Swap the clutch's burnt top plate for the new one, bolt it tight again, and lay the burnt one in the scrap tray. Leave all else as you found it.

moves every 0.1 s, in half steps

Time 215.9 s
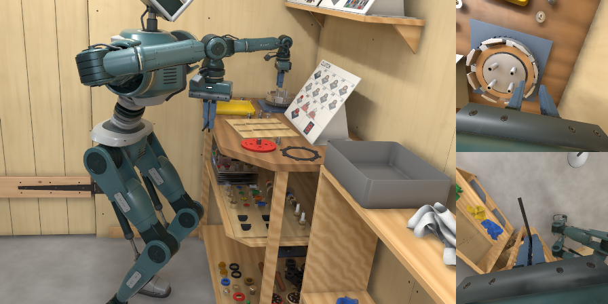C521 R494595542500600500402500518004e425555522 L575614797500600506488494599029e504569771

L482468419500512500500
L477492393499516502500
L476508382497516501500
L474516376497516501500
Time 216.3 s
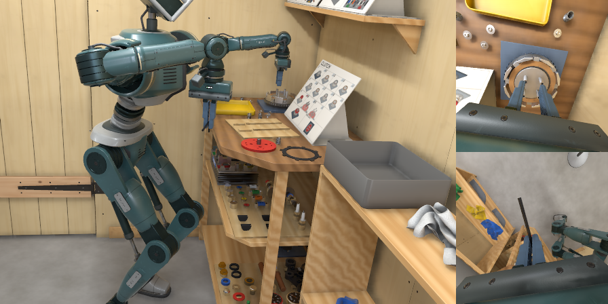C521 R494595542500600500402500518004e425555522 L571610780500600506497494600029e496569776

L472516376497518501500
L472516374497518501500
L474516374497516501500
Re500502500 L474518374497516501500e520498489
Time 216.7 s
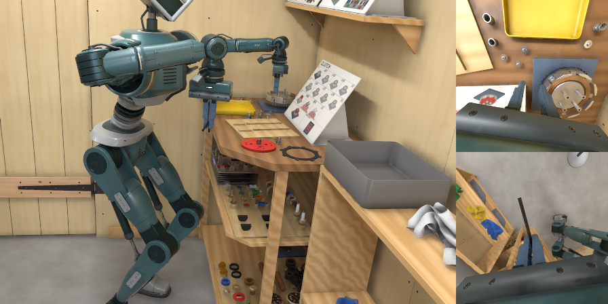C521 R494595542500600500402500518004e425555522 L565614750501600506511494599029e496570776

L474518374497518503500
L474514374497518501500
L472516374497518501500
L474516376497518501500
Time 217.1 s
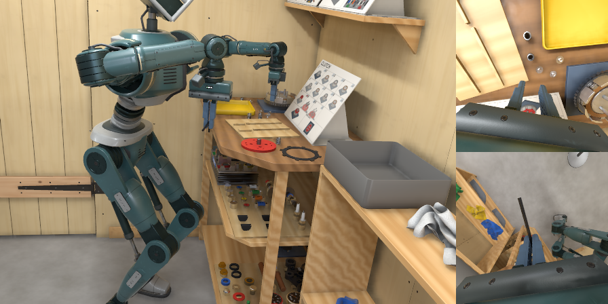C521 R494595542500600500402500518004e425555522 L559617724501600504524496597029e503570772

L474516376497516501500
L474514376497516501500e559502451
L474514376497518501500e561502443
L475514377497518501500e563504433
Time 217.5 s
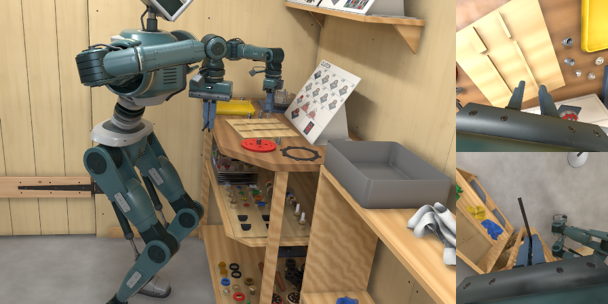C521 R494595542500600500402500518004e425555522 L553620697501600503536497593029e516571761

L475514379497516501500e562504424
L475514379497516501500
L474514376498518499500
L474514376498518499500
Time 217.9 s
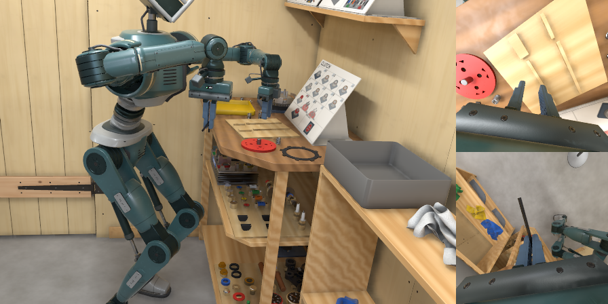C521 R494595542500600500402500518004e425556522 L548623671501600501547498588029e529572743

L475514379499516502500
L476514386499516502500
L477512395497514501500
L480510412498512499500
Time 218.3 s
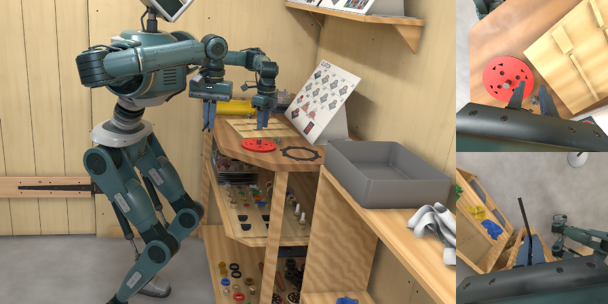C521 R494595542500600500402500518004e425556522 L542626646500600501557499582029e536574720

L485508431498510499500
L490506450498508499500
L492504466
L496502483
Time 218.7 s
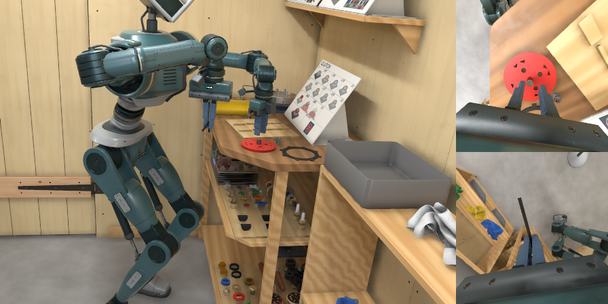C521 R494595542500600500402500518004e425556522 L540627635500600500562500579029e537575709

hold
hold
hold
L500500500500502500500
L500504500
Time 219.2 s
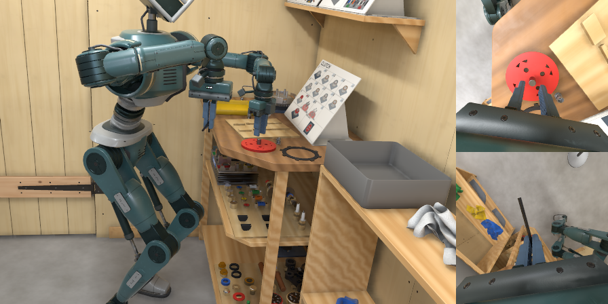C521 R494595542500600500402500518004e425556522 L540628634500600500562500578029e537575709

L499514502
L501524503
L501528503
L500528500
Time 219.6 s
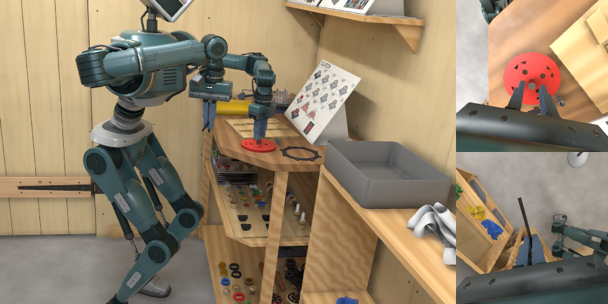C521 R494595542500600500402500518004e425556522 L540632634500600500562500578029e537577709

L500524500
L500516500
L500508500
hold
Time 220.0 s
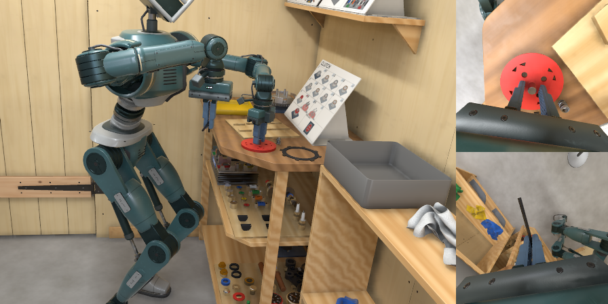C521 R494595542500600500402500518004e425556522 L540635634500600500562500578029e537579709

hold
hold
L500500500500500500471
hold
hold
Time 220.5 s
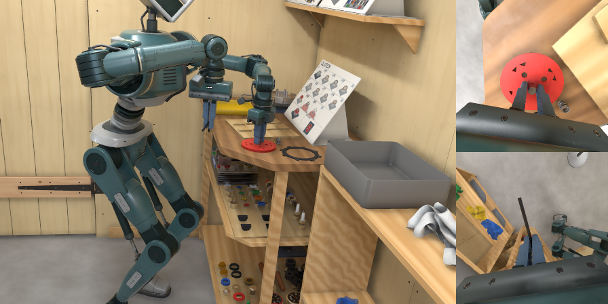C521 R494595542500600500402500518004e425556522 L540636634500600500562500578016e537579709

hold
hold
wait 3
L500492500
L500478500
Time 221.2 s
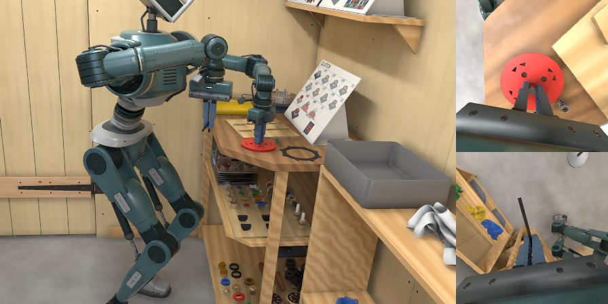C521 R494595542500600500402500518004e425556522 L540635634500600500562500578015e537579709

L501458503
L502442510
L508440534500496500500
L516452570500488500500
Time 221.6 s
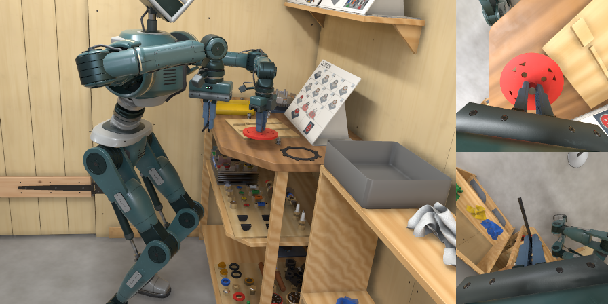C521 R494595542500600500402500518004e425556522 L541623639500600500561500580015e537574712

L526466600499482502500
L530478616499482502500
L529484623500482500500
L531486623502482501500e459486609
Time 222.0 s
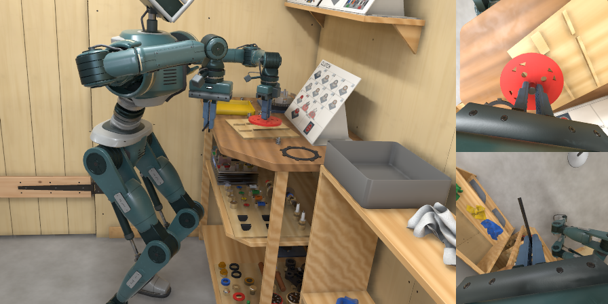C521 R494595542500600500402500518004e425556522 L547619664500600499549500587015e532572734

L531484623502482501500
L530484621500480500500
L530486621500480500500
L531484623500482500500
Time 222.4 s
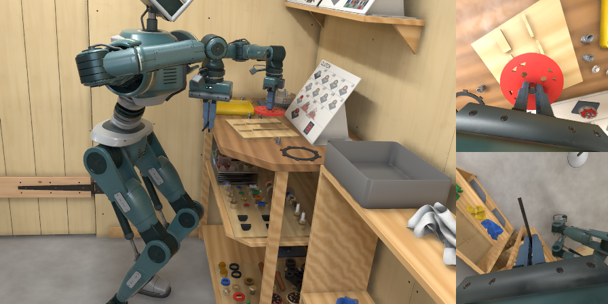C521 R494595542500600500402500518004e425555522 L554616690500600499536501593015e521570755

L531484623502482501500
L531484623502482501500
L530484621500482500500
L530486621500480500500
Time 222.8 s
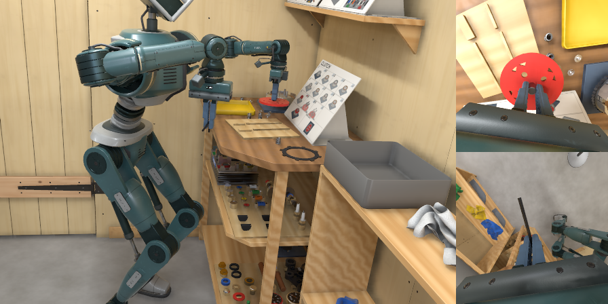C521 R494595542500600500402500518004e425555522 L560613717500600499523501597015e509570767

L531486623500480500500
L531484623500482500500
L532484622501482498500
L532484622503482499500
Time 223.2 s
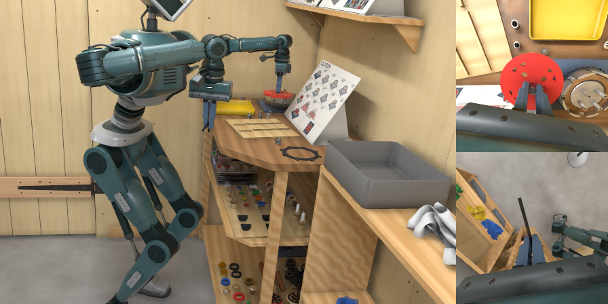C521 R494595542500600500402500518004e425555522 L567610743500600499510501600015e501569773

L529484623502480501500
L532484622500480500500
L531484619501482498500
Re500500500 L530486610503484499500e515488489
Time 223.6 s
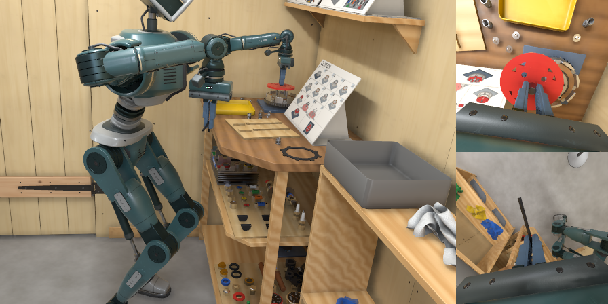C521 R494595542500600500402500518004e425555522 L573606769500600499496501600015e500569774

L524496592503486499500
L521510569503490499500
L513524542503494499500
L506528516
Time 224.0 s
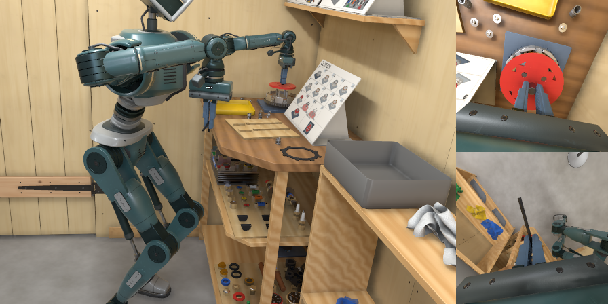C521 R494595542500600500402500518004e425555522 L577610782500600500489500599015e504567771

L503522503500498500500
hold
hold
hold
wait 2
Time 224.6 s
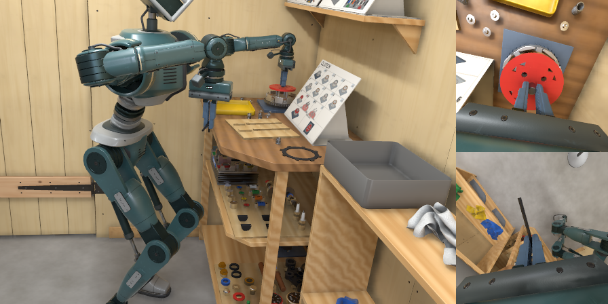C521 R494595542500600500402500518004e425555522 L577612782500600500488500599015e504568771

L499508497500502500500
L499516497
L498518499
L500518500
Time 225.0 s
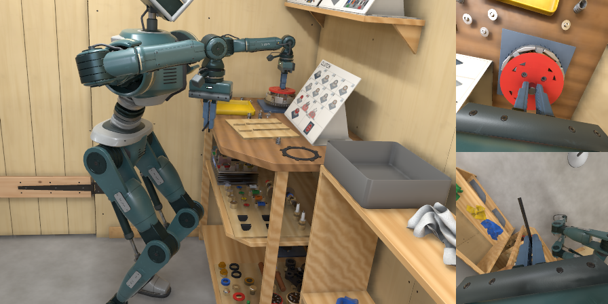C521 R494595542500600500402500518004e425555522 L577615782500600500489500599015e503569772

L500518500
L500518500
L500518500
L500518500
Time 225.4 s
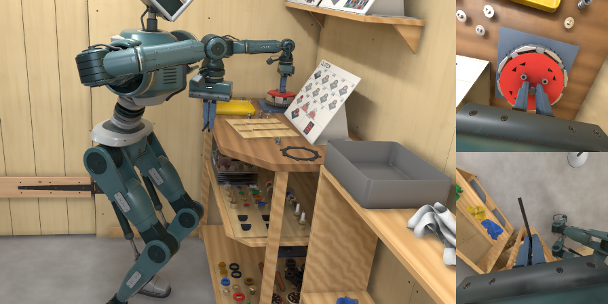C521 R494595542500600500402500518004e425555522 L577619782500600500489500599015e503570772

L498516499
L500514500
L500508500
hold
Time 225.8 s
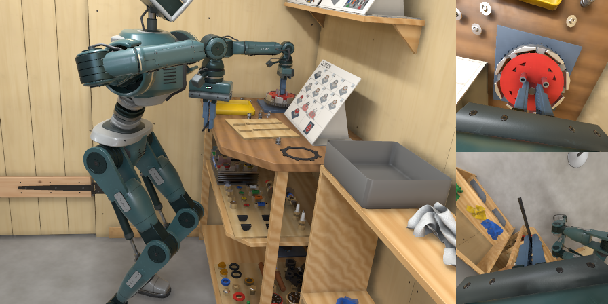C521 R494595542500600500402500518004e425555522 L577621782500600500489500599015e502570772

hold
L500500500500500500513
L500498500
hold
L500494500
L501484498
L501472498
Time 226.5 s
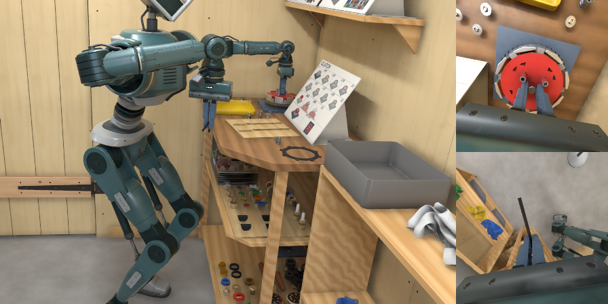C521 R494595542500600500402500518004e425555522 L577620782500600500489500599022e502570772

L498456499
L492448503500504500500
L466460510500516500500
L434482518500530500500
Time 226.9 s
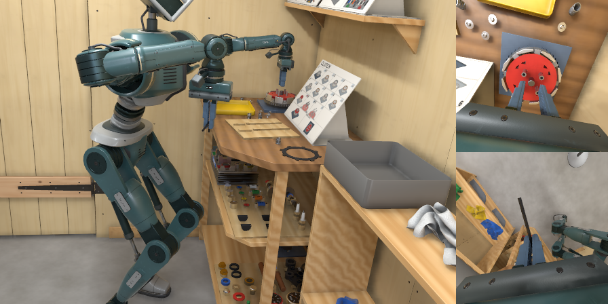C521 R494595542500600500402500518004e425555522 L574611783500600500494500600028e500568774

L411512526500542500500
L400536528497548501500
L398548527497548501500
L400548528500548500500e396498526
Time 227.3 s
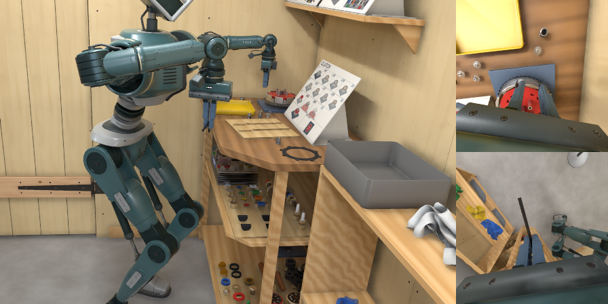C521 R494595542500600500402500518004e425555522 L554616788500600500527500596028e479568783

L405544525500544500500e406500517
L415538521499538502500e416502510
L431532519497532501500
L446528516498526499500
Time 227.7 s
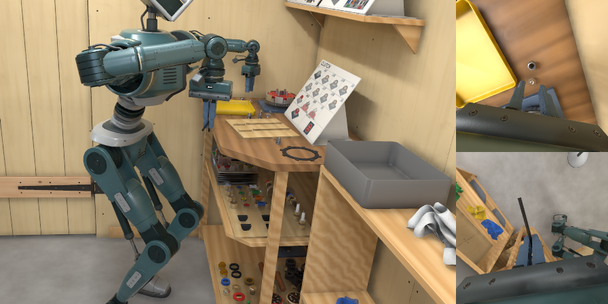C521 R494595542500600500402500518004e425555522 L536624793500600500554500584028e461568785

L459520511500520500500
L474510506500512500500
L488506504499506502500
hold
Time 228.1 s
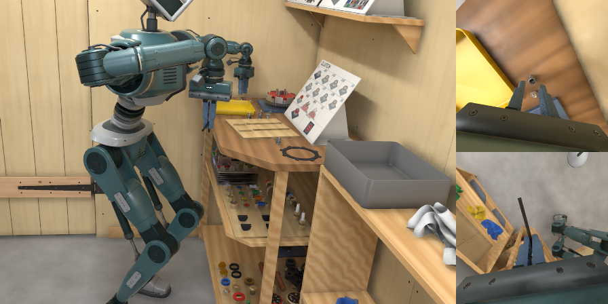C521 R494595542500600500402500518004e425555522 L529627795500600500562500578028e455567785

L500500500
hold
hold
hold
L500510500
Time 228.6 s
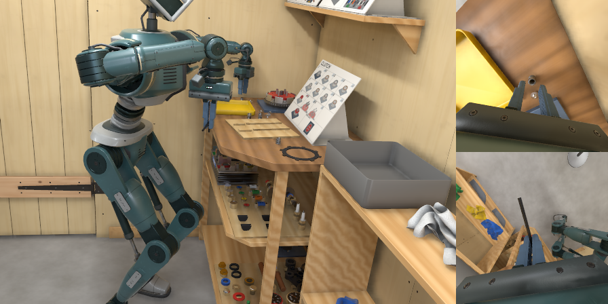C521 R494595542500600500402500518004e425555522 L529628795500600500562500578028e455567785

L500520500
L500528500
L500528500
L500526500
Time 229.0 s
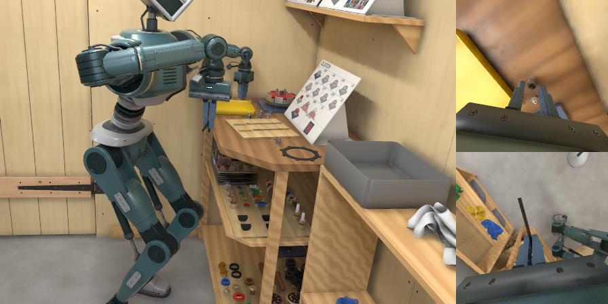C521 R494595542500600500402500518004e425555522 L529633795500600500562501578028e456567785

L500522500
L500512500
hold
hold
L500500500500500500472
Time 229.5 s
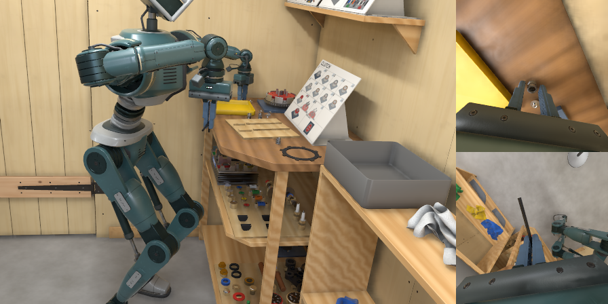C521 R494595542500600500402500518004e425555522 L529635795500600500562501578028e456567785

hold
hold
hold
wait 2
L500494500
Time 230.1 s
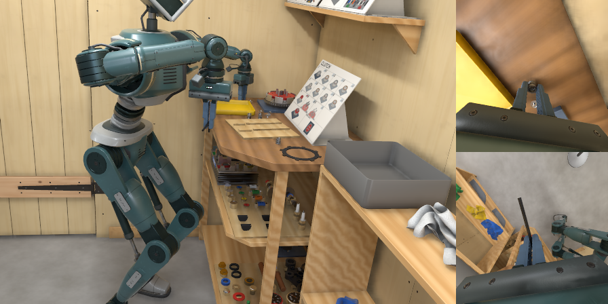C521 R494595542500600500402500518004e425555522 L529636795500600500562501578018e456567785

L500482500
L500464500e496506500
L503448499
L520440493
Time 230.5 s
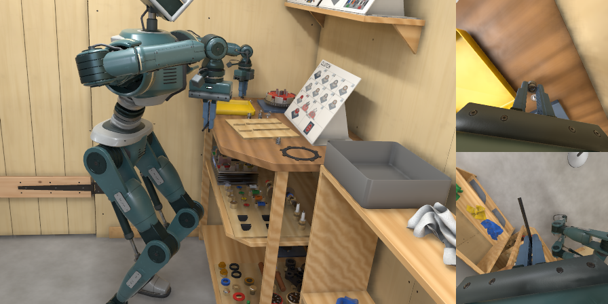C521 R494595542500600500402500518004e425555522 L530628795500600500562500578018e455568785

L547440485
L575444477
L593450469
L601456466
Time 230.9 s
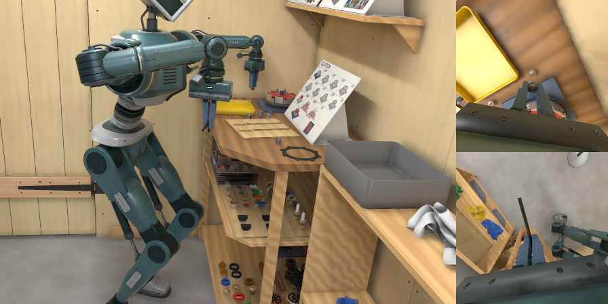C521 R494595542500600500402500518004e425555522 L544616790499600499562501578018e469567784

L605456466503500499500
L605456466
L605456466
L600462468
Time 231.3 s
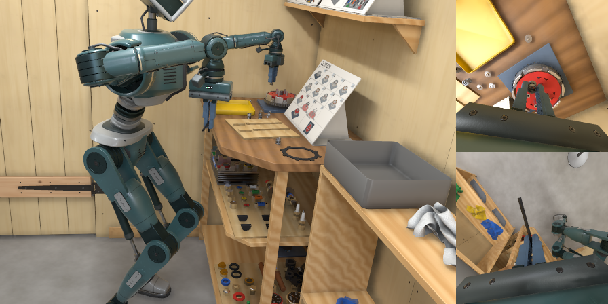C521 R494595542500600500402500518004e425555522 L566607783500600500562501578018e493568777

L593470469e596488440
L572494478e568486450
L542524487
L519540497
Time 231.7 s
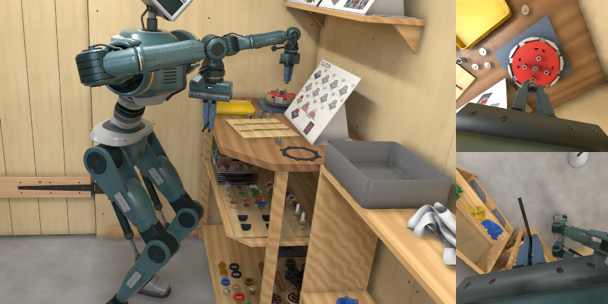C521 R494595542500600500402500518004e425555522 L581606778499600500562500578018e509567767

L506538500
L501524503
hold
hold
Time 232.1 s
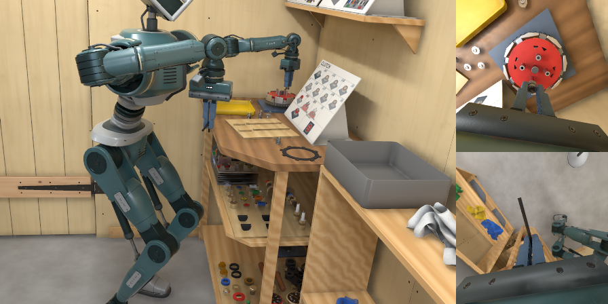C521 R494595542500600500402500518004e425555522 L582611778500600500562500578018e509568768

hold
L500508500
L498516499
L498522499
L500520500
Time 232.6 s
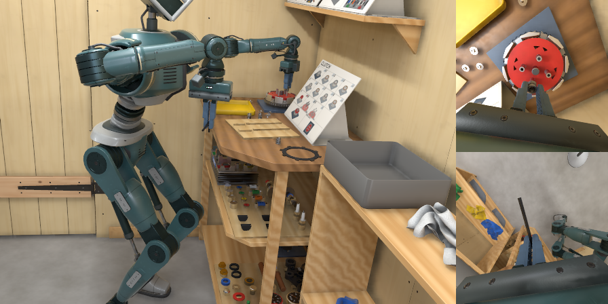C521 R494595542500600500402500518004e425555522 L582613778500600500562500578018e508569768

L500526500
L500534500
L500530500
L498514499
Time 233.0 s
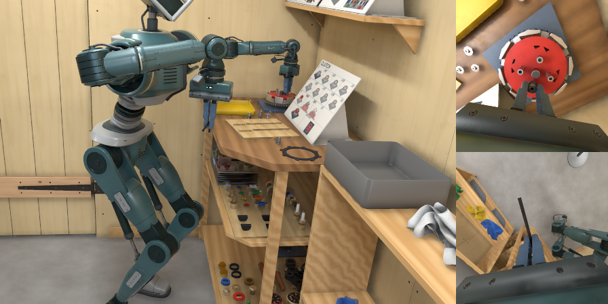C521 R494595542500600500402500518004e425555522 L582619778500600500562500578018e508570768

L500508500
hold
hold
L499500502500500500510
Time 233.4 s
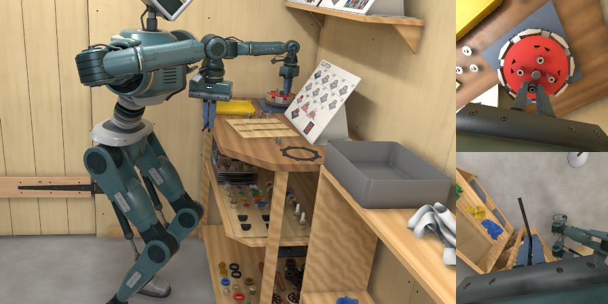C521 R494595542500600500402500518004e425555522 L582619778500600500562500578018e508571768

hold
L499498502
L500494500
L500482500
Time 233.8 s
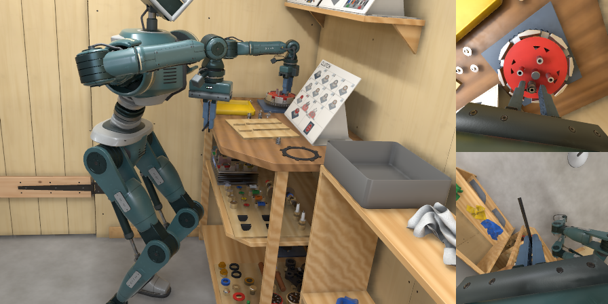C521 R494595542500600500402500518004e425555522 L582619778500600500562500578028e508571768

L499470497
L494456493500502500500
L485452483500510500500
L466474462500534500500
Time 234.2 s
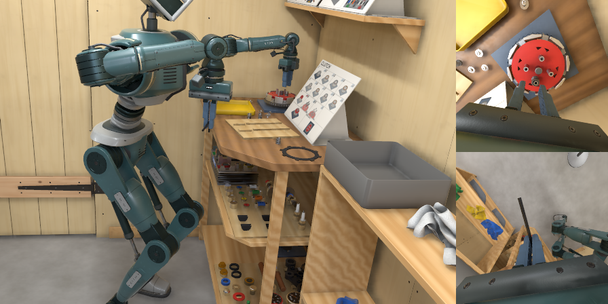C521 R494595542500600500402500518004e425555522 L580610775501600500567499574028e507569769

L444506436500558500500
L429526421499570502500
L421534413499576502500
L420536410499576502500
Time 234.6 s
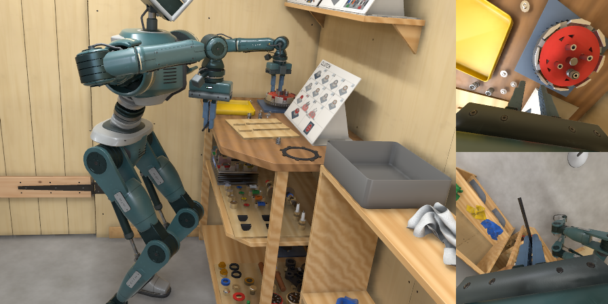C521 R494595542500600500402500518004e425555522 L565615758501600501595499531028e494569777

L420536410497576501500
L422536411497576501500
L422534411499576502500
L427532415499572502500
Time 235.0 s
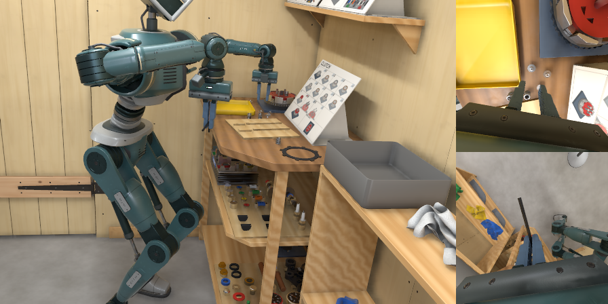C521 R494595542500600500402500518004e425555522 L548622740501600501597499477028e486568780

L434530425497564501500
L444526436497554501500
L454522448499544502500
L468514463499530502500
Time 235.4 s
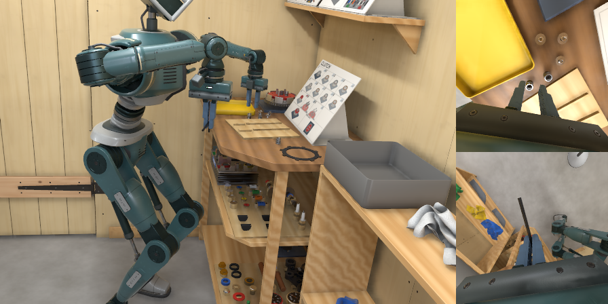C521 R494595542500600500402500518004e425555522 L537627727500600500582500443028e485568781

L480510476499520502500
L490506487
hold
hold
hold
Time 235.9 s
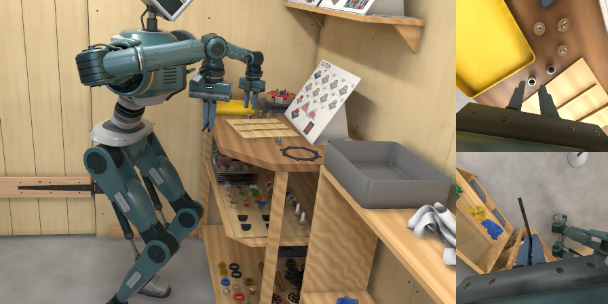C521 R494595542500600500402500518004e425555522 L535628725500600500579500438028e485569781

L499510502
L499520502500502500500
L501526503
L502528501
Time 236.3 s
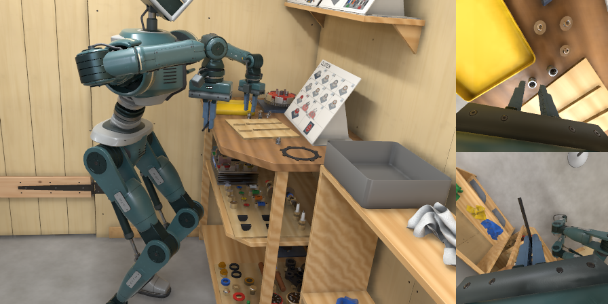C521 R494595542500600500402500518004e425555522 L535631725500600500578500438028e486569781

L500526500
L500520500
L499512502
hold
